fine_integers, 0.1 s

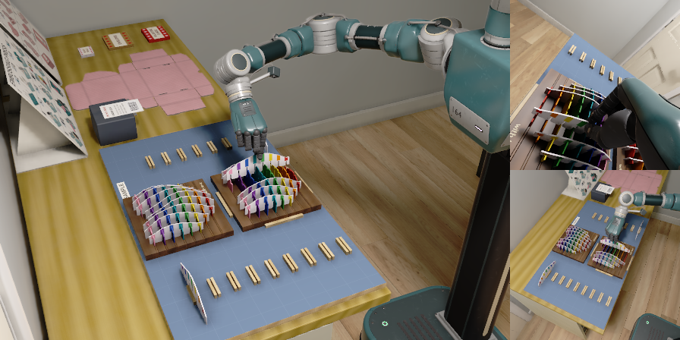R 509 -229 118, -4 13 -99, 5 99 13, 0, tips 15 38 124, 17 50 125, 6 45 62, -10 43 56, -22 42 51. Camera 956 889 947, -29 -75 -59, -93 37 -1
50858,-22932,11787,-709,-30955,-1983,0,1549,3812,12405,1699,5010,12512,640,4468,6246,-1011,4276,5571,-2174,4184,5076

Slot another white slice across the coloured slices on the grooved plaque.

50866,-22902,11740,-1120,-30952,-1764,0,1724,4770,12091,1712,4620,12385,638,4471,6238,-1025,4302,5536,-2124,4146,5132
